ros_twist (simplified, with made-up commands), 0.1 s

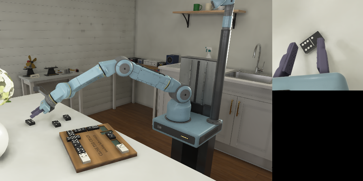R 795 -391 50, 74 -38 -55, -46 -89 0, 41. Base. Camera 1201 719 488, -69 -67 -27, -70 72 3

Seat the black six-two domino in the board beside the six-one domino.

twist: {linear: {x: 0.072, y: 0.028, z: -0.041}, angular: {x: 0.00, y: 0.00, z: 0.00}}
gripper: {position: 0.001}
cmd_vel: {linear: {x: 0.000, y: 0.000}, angular: {z: 0.00}}
